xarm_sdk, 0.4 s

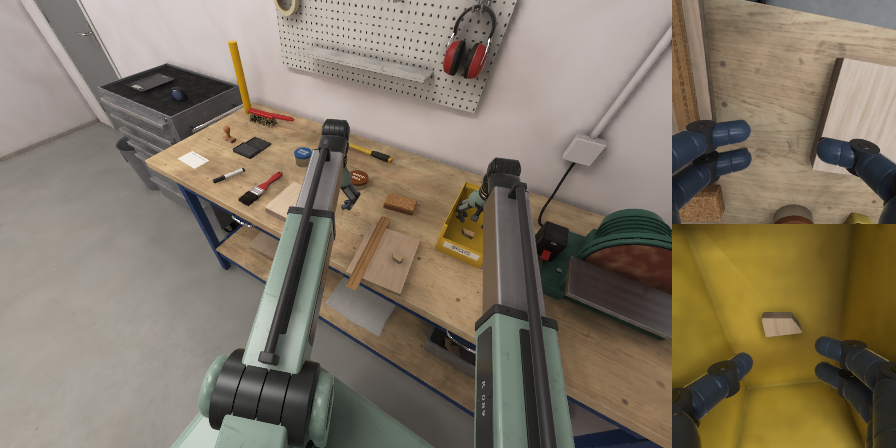R 782 -1 73, 25 0 -97, 7 100 2, 49, tips 0 -34 145, 12 32 146, -12 33 146. L 565 388 125, 0 0 -100, -11 99 0, 46, tips 0 32 130, 12 -31 131, -12 -31 131. Camera 27 43 733, 57 36 -74, 54 -84 0
right.set_servo_cartesian([782.3, -1.1, 73.4, 178.8, 14.5, 175.9])
right.set_gripper_position(332)
right.move_thumb(0.0, -33.9, 145.2)
right.move_index(11.5, 32.3, 146.1)
right.move_middle(-11.5, 32.7, 146.4)
left.set_servo_cartesian([565.4, 388.5, 124.7, -179.9, 0.0, -173.5])
left.set_gripper_position(312)
left.move_thumb(0.0, 32.1, 129.9)
left.move_index(11.5, -31.4, 130.9)
left.move_middle(-11.5, -31.2, 130.9)

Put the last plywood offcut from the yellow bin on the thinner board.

right.set_servo_cartesian([783.8, -0.4, 22.6, 178.9, 14.5, 175.9])
right.set_gripper_position(335)
right.move_thumb(0.0, -34.2, 145.1)
right.move_middle(-11.5, 33.1, 146.5)
left.set_gripper_position(313)
left.move_thumb(0.0, 32.0, 129.9)
left.move_index(11.5, -32.2, 130.8)
left.move_middle(-11.5, -31.8, 130.8)
